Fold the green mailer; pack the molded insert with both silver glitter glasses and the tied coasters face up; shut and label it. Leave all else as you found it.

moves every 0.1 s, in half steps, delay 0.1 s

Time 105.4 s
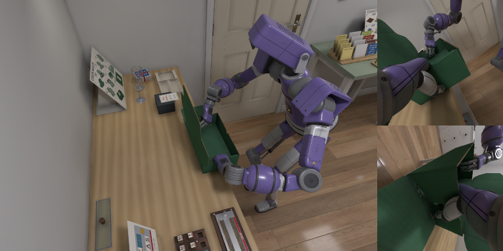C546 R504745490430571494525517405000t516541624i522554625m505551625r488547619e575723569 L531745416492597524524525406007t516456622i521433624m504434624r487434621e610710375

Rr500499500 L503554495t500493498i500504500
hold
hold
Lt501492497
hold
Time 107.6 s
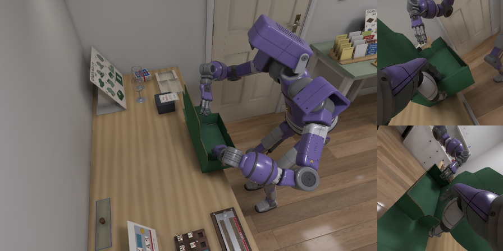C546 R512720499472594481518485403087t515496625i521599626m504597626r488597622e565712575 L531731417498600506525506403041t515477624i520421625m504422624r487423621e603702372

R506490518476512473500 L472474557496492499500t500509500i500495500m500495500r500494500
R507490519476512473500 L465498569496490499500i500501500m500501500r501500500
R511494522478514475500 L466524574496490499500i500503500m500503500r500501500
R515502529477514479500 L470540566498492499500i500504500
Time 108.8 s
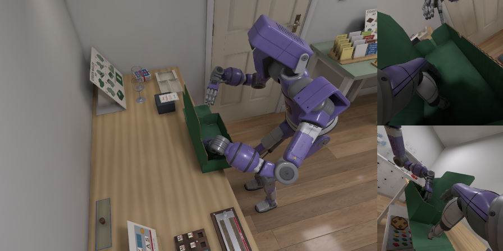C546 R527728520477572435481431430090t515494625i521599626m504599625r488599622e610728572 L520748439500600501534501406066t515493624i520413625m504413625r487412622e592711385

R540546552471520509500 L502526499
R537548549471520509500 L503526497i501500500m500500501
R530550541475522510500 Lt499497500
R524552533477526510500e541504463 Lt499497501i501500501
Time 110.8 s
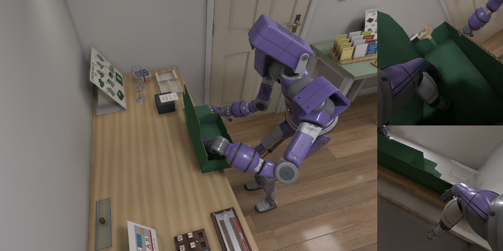C546 R516773536416523452480403489090t515494625i521599626m504599625r488599622e607741536 L520748440499600501534501406067t516495624i521414625m505414625r487412622e592711385

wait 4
R498500499 Lt499496500
hold
hold
hold
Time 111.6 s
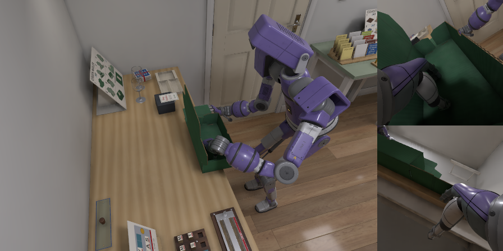C546 R516773536416524452479403489090t515494625i521599626m504599625r488599622e608741536 L520748440499600501534501406067t516495624i521414625m504414625r487412622e592711385

R505470505502500499500e534498503 Lt499497500
R512438509503498495500
R512424509506490491500
R505422503507484489500
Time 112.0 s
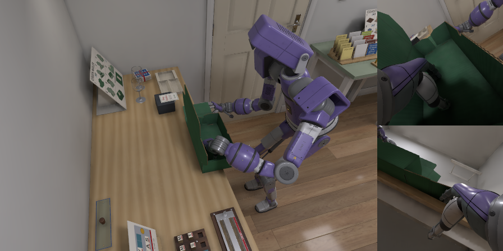C546 R518767537416526452477403487090t515494625i521599626m504599625r488599622e614740536 L520748440499600501534501406067t516495624i521414625m504414625r487412622e592711385

R503422497507478488500 Li501500500
R501424488509476488500
R499424481509474488500e519478569
R497430472509474490500t500502500i500498500m500498500r500498500e513470584
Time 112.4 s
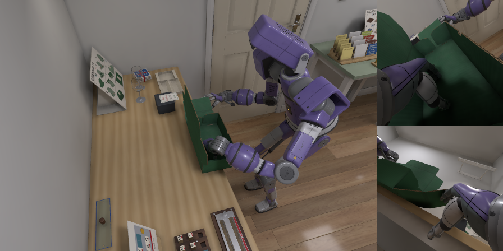C546 R519748536429538441471407476090t515494625i521599626m504599625r488599622e623738544 L520748440499600501534501406067t516495624i521414625m504414625r487412622e592711385

R494434461508474492500t500508500i500494499m500492500r500492500e500472579
R488438453508476494500t500511500i500491499m500488500r500489500
R481444447505476495500t500511500i500491500m500488500r500489500
R478450442503476497500t500510500i500489500m500488500r500489500
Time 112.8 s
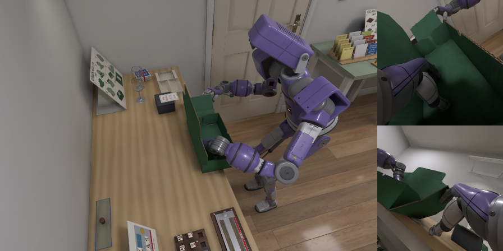C546 R519736529442545433470411466074t515502625i521590626m504591625r488592622e623732560 L520748440499600501535501406067t516495624i521414625m504414625r487412622e592711385

R478458436502476499500t500509500i500496500m500495500r500496500
R481464433502478501500t500503500i501496500m500495500r500495500
R483472431502478499500t500503500
R487478434505480497500t500501500i500498500m500499500
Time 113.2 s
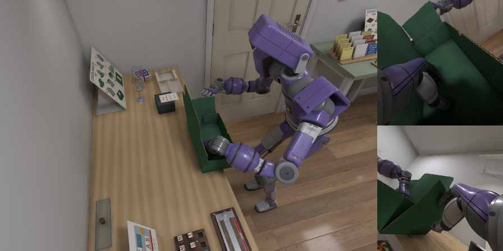C546 R515726514456547424476412459053t515512625i521579626m504581626r488582622e613731565 L520748440499600501535501406067t516495624i521414625m504414625r487412622e592711385

R490484444512480495500t500509499i500495499m500497499e448484532
R494488453520480493500t500502500i500501500m500500499
R495492464525480490500i500503500
R497494466525480490500i500505500m500501500
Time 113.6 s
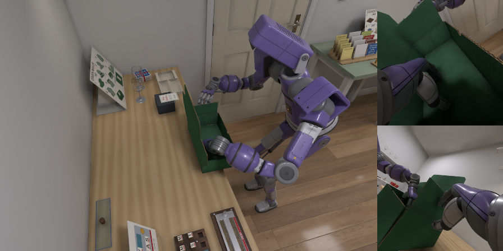C546 R514723503470557424480418446046t515517624i521576625m504579625r488580622e601728571 L520748440499600501535501406067t516495624i521414625m504414625r487412622e592711385

R497496466525478492500t500498500m500500501
R497500466527478493500i501505501
R496506468527478493500i501505501
R497512472526478495500i501505501
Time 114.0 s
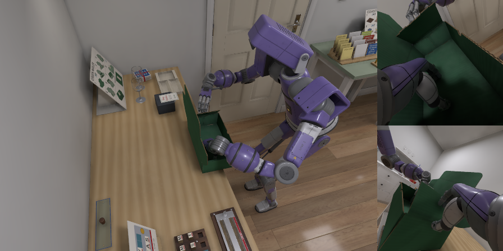C546 R514723497485572433485431429050t515514625i521578625m504579626r488580622e588721578 L520748440499600501535501406067t516495624i521414625m504414625r487412622e592711385

R496516476530478496500
R495516480532480496500
R494516484533480499500
R493518486533480499500i501500500
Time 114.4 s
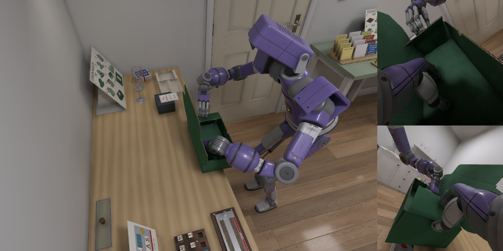C546 R515726493497586448495448415052t515514625i521582626m504579626r488580622e574714579 L520748440499600501535501406067t516495624i521414625m504414625r487412622e592711385

R493522486533480501500i500499500
R493522488529482501500t500501500i500497500
R494514492516488500500m500501500
R497506497506496500500
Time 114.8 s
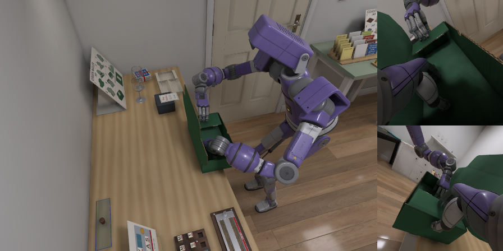C546 R514730491502595468508468406051t515514625i521580626m504579625r488580622e563710575 L520748440499600501535501406067t516495624i521414625m504414625r487412622e592711385

hold
hold
R495518495512492501500i500497499m500498500r500497500
R493530494524484502500i500494500m500496501r500495500
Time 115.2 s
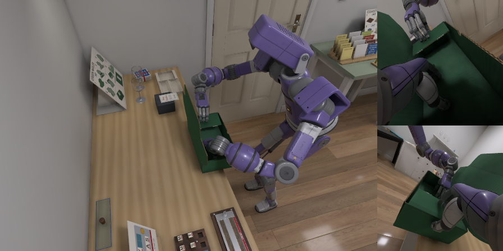C546 R514731491502595470509470405051t515514625i521579626m504579625r488580622e562710574 L520748440499600501535501406067t516495624i521414625m504414625r487412622e592711385

R492536492530482504500t500500499m500499501r500495500
R493536494528482503500i500495500m500502500r500495500
R494538498528488503500t500507499m500498499r500495500
R496538501526496505500t500508500i499497499
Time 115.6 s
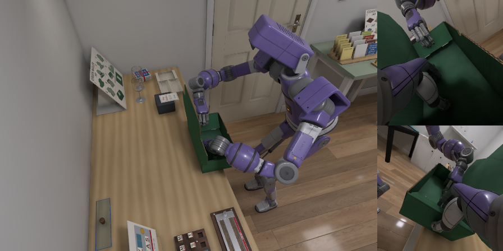C546 R513738491503599489522489403047t515514624i521573626m504579625r488574622e555709568 L520748440499600501535501406067t516495624i521414625m504414625r487412622e592711385

R495530503519500505500t500508500i499497499m500496500r500497500
R497520503512500503500t500505500i500496499m500497500r500497500
R497510505504500501500t500505500i500496500m500497500r500496500
R497506505498500499500t500506499i500495500m500497500r500497499
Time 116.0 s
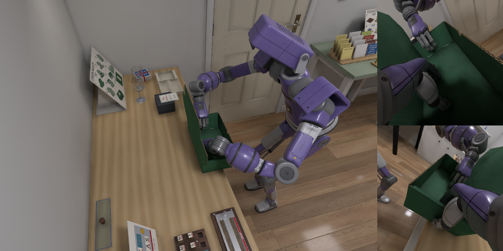C546 R513743492500600501522501403036t515522624i521571624m504574625r488570622e553708566 L520748440499600501535501406067t516495624i521414625m504414625r487412622e592711385

R497502505494500498500t500507499i500494500m500496500r500497499
R497500505492500498500t500508499i500493499m500496500r500497499
R495500505490500497500t501508499i500492499m500496500
R495500505490500497500t501509498i500491498m500496499
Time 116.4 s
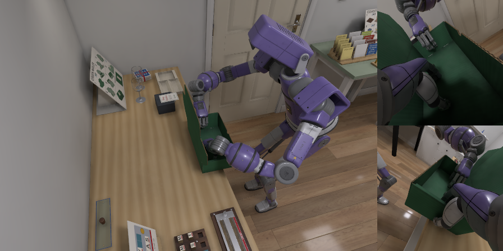C546 R512743493501600497522497403027t515527624i521567625m504569625r488567621e554709567 L520748440499600501535501406067t516495624i521414625m504414625r487412622e592711385

R497500503488500497500t501510498i500490498m500495499
R497500505486500496500t500512497i499489497r500498500
R497500505488500497500t500513497i499488497m500496499
R497500503490500497500t501514496i499487496m501495499r500498500
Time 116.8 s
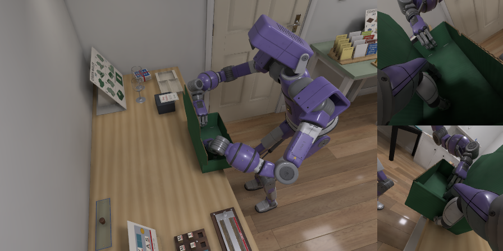C546 R512743494503599490522489403022t515529623i521566625m504567625r488566621e556709569 L520748440499600501535501406067t516495624i521414625m504414625r487412622e592711385

R497500503t501514496i500486496r500497499
R497500503t501515495i500485495m500494498r500496499
Rt501516495i499484495m500493498
Rt502517495i499483495
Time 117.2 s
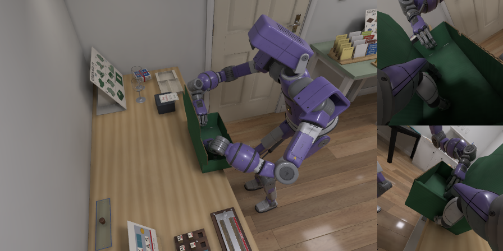C546 R512743494504599485522485404021t515531623i521566625m504566625r487566621e557710569 L520748440499600501535501406067t516495624i521413625m504414625r487412622e592711385

Rt502518494m500492497r501496499
hold
Rt502520493i499482494r500495499
Rt502521492i499481493
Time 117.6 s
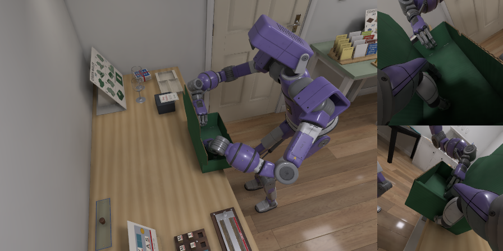C546 R512743494504599485522485404020t515531623i521565626m504566625r488566621e557710569 L520748440499600501535501406067t516495624i521413625m504414625r487412622e592711385

Rt502522492m501492497
Rt503524492i499479493m501490497r501494498
Rt503525491
Rt503527490i499479492m500490497
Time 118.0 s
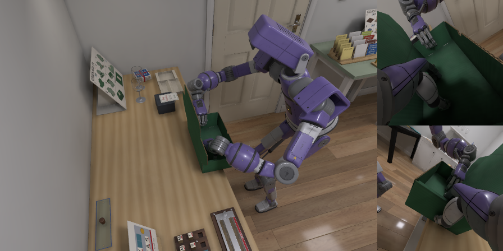C546 R512743494504599485523485404018t515531623i521564625m504565625r487564621e557710569 L520748440499600501535501406067t516495624i521414625m504414625r487412622e592711385

Rt503528489i500479492m500491497
Rt503528488i500479492m500491497
Rt503529487i499480492r500497499
Rt503530486i498481492m501493497r500499500
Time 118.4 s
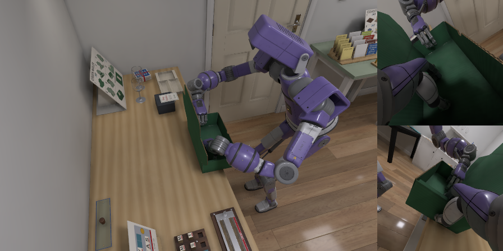C546 R512743495504599486522485404009t515534623i522558625m504559624r488560620e557710570 L520748440499600501535501406067t516496624i521414625m504414625r487412622e592711385

R500498494498500499500t504530486m501495498r500499500
Ri499483493m501494498
Ri498484493m500494498
R499500496496500499500t503525489i499487494m500496498
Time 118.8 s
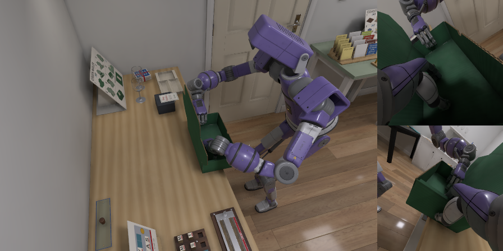C546 R512743495504599485522485404004t515537623i521555624m505556623r488559620e557710570 L520748440499600501535501406067t516496624i521414625m504414625r487412622e592711385

R496506501485500496500t502519493i500490496m500497499r500501501
R497514503479500494500t502515494i498493497m500499499
R498524501t501512496i498494498
R499532498t501509497i499494498m500498499
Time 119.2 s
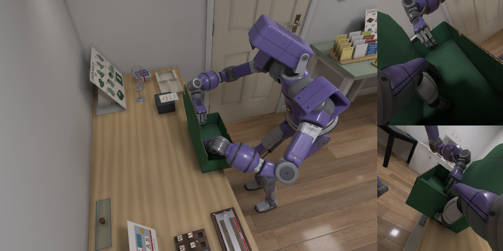C546 R512743496506597475521475406005t515538622i521557625m504558624r488560621e559711570 L520748440499600501535501406067t515495624i521414625m504414625r487412622e592711385

R499540496t501506499i500494498
R499544496m500498500
R501540496m500499500
R501536498t501507498i500496499m500500501
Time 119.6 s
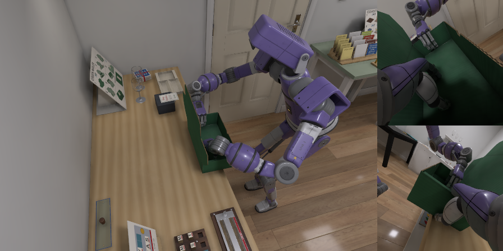C546 R511748495506597475521475406006t515536623i521556625m504557624r488560621e560713570 L520748440499600501535501406067t515495624i521414625m504414625r487412622e592711385

R500536500
R500538500t500507498
R502538499499498498500t500506498m500499499
hold
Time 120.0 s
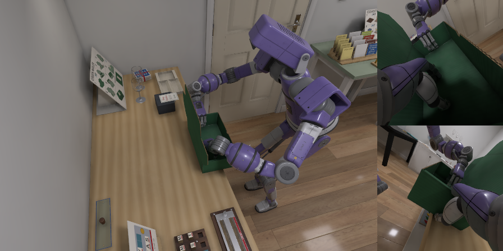C546 R511748495505597476521475405006t516536623i521556625m504558625r488560621e560713569 L520748440499600501535501406067t515495624i521413625m504413625r487412622e592711385

hold
Rt500506499
Rr500501500
R501528498t501513496i499492497m500498499r500499500 L501520498499502502500
R499508498501500498500t502524490i499485493m500494497r500498500 L502508501497504512500
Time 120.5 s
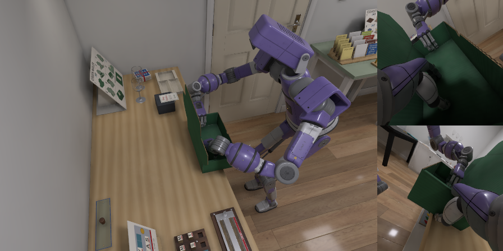C546 R511748495505597475521475406006t516536623i521556625m504558624r488560621e560713569 L520748440499600501535501406067t515495624i521413625m504414625r487412622e592711385

R499496498500500500500t503530486i499482492m500492497r500497499 L499502498494506521500
R499496498r500497499 L492506490492506529500
Rt503530485i496482491m501492496 L488512482491506533500
L486518476489506534500
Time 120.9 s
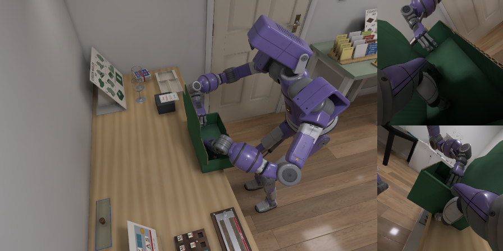C546 R511748495504597477521476405004t516537623i526555625m504557624r488558621e560713570 L520748439488599498532502405066t516494624i522413625m504414626r487412622e595712383

L483522477492504529500t497501500
L479522480496502515500t497502501m500499500
Rt503531485i492481491 L479522486t498502501i499502501
L480522489i499503501
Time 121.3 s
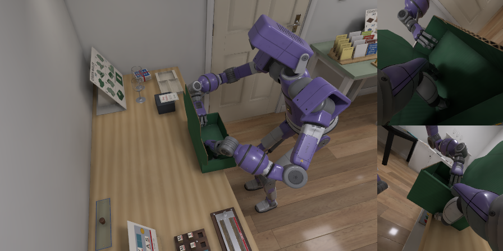C546 R511748495504597476521476405004t517537623i528555625m505556624r488558620e560713570 L516748436467594492529503404065t515492624i522411625m504414626r487412622e600713381

R494498498 L484522490
R486498496 L482522489
R473498493 L475522487i500504500
R460498487498498501500i501481491 L461522483498498499500t501500500
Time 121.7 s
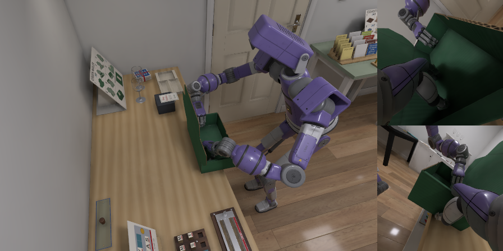C546 R510748495505597477521476405004t515537623i519556625m505556624r488558621e559713569 L512748435466594493528503404067t513494625i521411625m504413626r487412622e598713382

R444498483 L449522480
R432498482498498501500 L438520477499496498500i500504501
R429498481498498501500 L434520476t502498500
R430498481498498501500 L436522477498498499500t502497500i500504500
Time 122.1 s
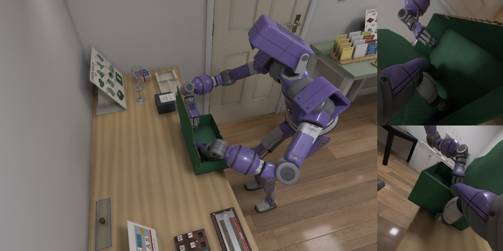C546 R500748492506597477523476406004t514537623i516555624m504556624r488558621e551711560 L503748432466594492530503405068t514495624i521412625m504413626r487412622e591711386

R438498483498498501500 L444522479498496499500
R452498487498498501500 L455522482t502496500i500505500
R467498491 L471522486
L486522490t501495501i501505501
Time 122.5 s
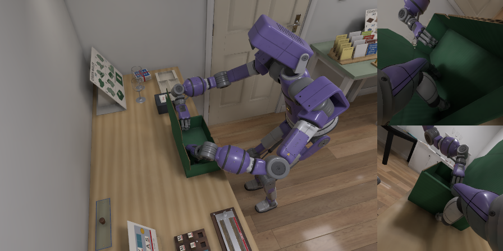C546 R487748489506597477525476406004t514537623i517555624m504556624r488558621e542707548 L491748429467594492532503405068t515496624i521413625m504413626r487412622e583709391

Lt501494501
L498522493
Lt500493501
Rt504518493i502488495m500496498r500499500 L502518494
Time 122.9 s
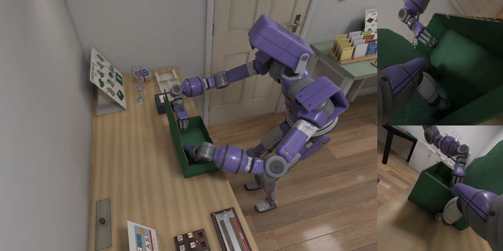C546 R486748488506597477525476406004t514537623i517555624m504556624r488558621e541706546 L490747428467594492532503405068t516496624i521413626m504413626r487412622e581708391

R496496499496500501500t500502500i500499500m500499500r500499500 L511510497
R496494501t500499500i500501500m500501500r500501500 L518498501499500496500t499493500
Rt500499500i499502500m500502500r500502500 L524482502502500492500
R502494501504500501500t500500499i499502500m500502500r500503500 L524462502503500488500t500500499
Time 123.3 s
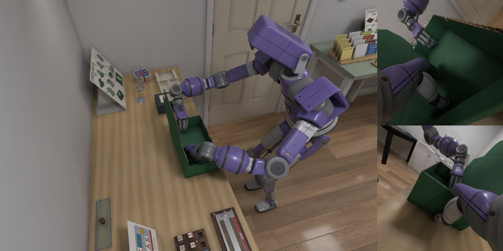C546 R485747488505597476525475406008t514534624i517557625m504557625r488559621e541706547 L492747428468594491532502405060t515489625i521416626m504413626r487412622e583708390

R502488499515500504500t500499499i499503500m500503500r500503500 L521446499505498483500t500504500i500498500
R503470497521500506500t500493500i500509500m500508500r500508500 L519442499506498479500i499496500e482464489
R505450497522500504500t501486501i502514500m500509500r500513500 L519440499508498477500t500503500i499496499e480462490
R506434500516500502500t501483501i502516500m500513500r500513501 L519440499508498477500
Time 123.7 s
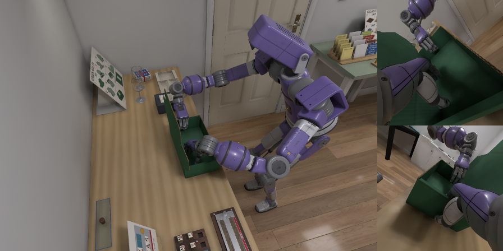C546 R485744488503599484525484405014t514532623i516561625m504562624r488563621e540704548 L497738428478597494533501406063t515492625i521415626m504413626r487412622e581704387

R508426502510500503500i501514501m500511501r500512501e487470517 L519442497508498477500
R513420506506502502500t500493500i503508500m500510500 L525440492510496480500
R523418514500508500500i503504500m500506500 L537442485512494485500
R534422528492516498500m500503500 L550448474514492493500
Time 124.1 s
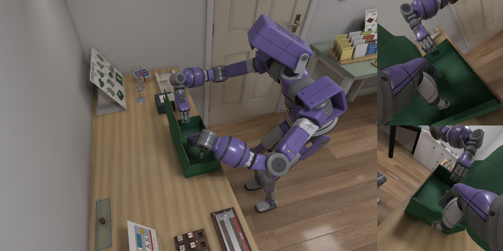C546 R488726489501600493524493403048t515515624i519579625m504578625r488579622e538698551 L503724427495600501536502407065t515493625i521413625m504413626r487412622e578697386

R547428540486524496500 L566452464518490501500
R543442539486524496500 L561462465517492505500
R525470521492514498500 L534480480512496503500
R505494505
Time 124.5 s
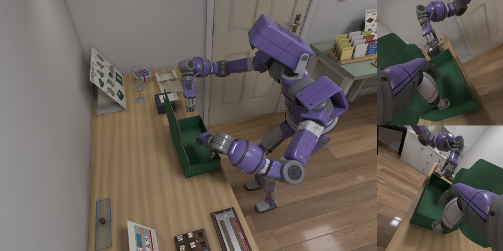C546 R496712496500599485509485402050t515514624i521579625m504579625r488580622e544697565 L515714421494599511541513410065t515493624i521413625m504413626r487412622e589698377

hold
L498502499
hold
hold
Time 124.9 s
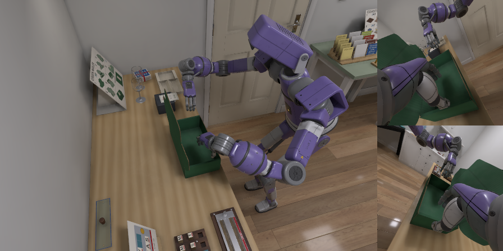C546 R496712496501599485509485402050t515514624i521579625m504579625r488580622e545697566 L515714421494599513541514410065t515493624i521413625m504413626r487412622e590698376

R502500501
hold
hold
hold
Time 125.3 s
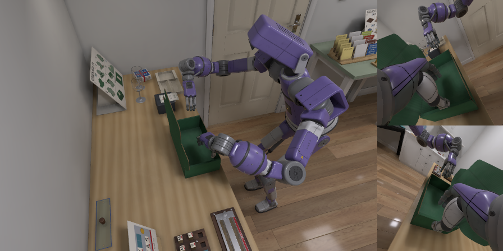C546 R497712496501599485509485402050t515514624i521579625m504579625r488580622e545697566 L515714421494599513541514410065t515493624i521413625m504413626r487412622e590698376

R500496500 L500496500
R498480499e500488494 L500480500e498490506
R498460499e502476486 L500460500499500502500e498478514
R500448500499500502500e504464485 L500448500e498464516
R502448501e504460486 L500448500e498460516
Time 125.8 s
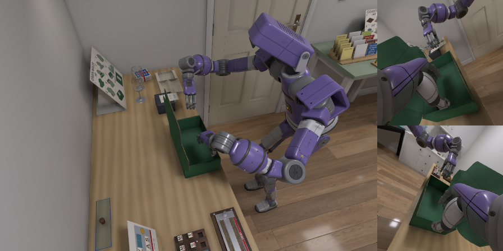C546 R496708496500599485509485402050t515514624i521579625m504579625r488580622e545695565 L515710421493599513541514410065t515493624i521413625m504413626r487412622e590696377

R500456500e506460487 L500456500e500462516
R500474500e510466486 L500474500e504466518
R500494500501500498500e509484488 L500492500501500498500e505484514
R500506500 L500504500e502500507
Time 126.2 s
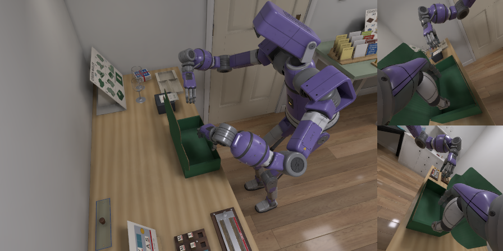C546 R496699496500599485509485402050t515514624i521579625m504579625r488580622e546687562 L515701421493599513541514410065t515493624i521413625m504413626r487412622e590688381

hold
L500496500
hold
R501500504t500503500i500498500m500498500r500497500 L503500497500498500500
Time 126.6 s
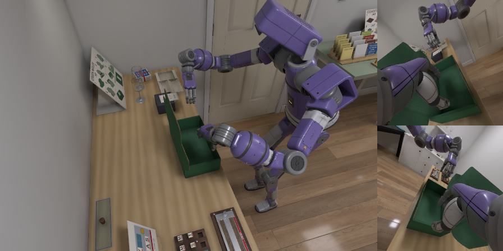C546 R496699496501599485509485402050t515514624i521579625m504579625r488580622e547687561 L515701421494599513541514410065t515493624i521413625m504413626r487412622e590688382

R502518538503494505500t500508500i500493500m500492500r500492500 L529506477501486502500
R505538576505488512500t500512500i500488500m500488500r500489500 L559514450504472507500
R508548595508484515500t501507500i500497500m500499500r500496500 L577516436506466510500
R508550602508484515500t500499500i500500501m500499500r500498500 L582518433506464508500
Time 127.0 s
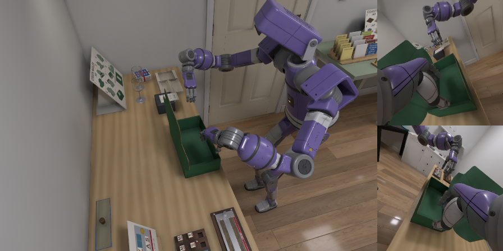C546 R497703504497599487513487402036t515521624i521573625m504572625r488572622e550687566 L520703416490599513550516415065t515493624i521413625m504413626r487412622e600690377

R506550601508484515500t500501500i500497500m500497500r500497500 L578520434506464508500
R506552603508484515500t501509498i500493499m500495499 L578520432506464508500
R508550602508482515500t500501500i500497500m500499500 L580518432506464508500e641488490
R508550602508482515500t500502500i500498500m500499500 L579518436506464508500e632498510
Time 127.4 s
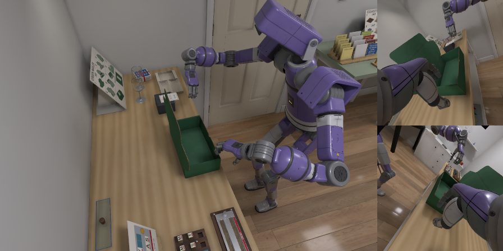C546 R498714525487599491526495404028t515526624i521568625m504569625r488568622e559687577 L537706401480597514569524432065t515493624i521413625m504413626r487412622e629690369

R506550601508484515500t501511497i500493498m500496499 L577522438506464508500e620514532
R505550597508484515500t500499500i500499500m500499500 L577524436507464506500e610530552
R502530561506490510500t500507498i500496499m500498499 L578522434505464505500
R502512525t499493502i500504501m500501501 L580522432505462505500
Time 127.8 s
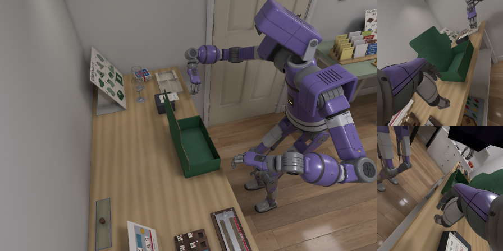C546 R499724547478597494538503407017t516533622i521563624m504566624r488568622e567685585 L552710388470595512582532453065t515493624i521413625m504413626r487412622e655693375

L581524431506462508500
L580524432506464508500
L579522436507464506500
L577522438507464506500
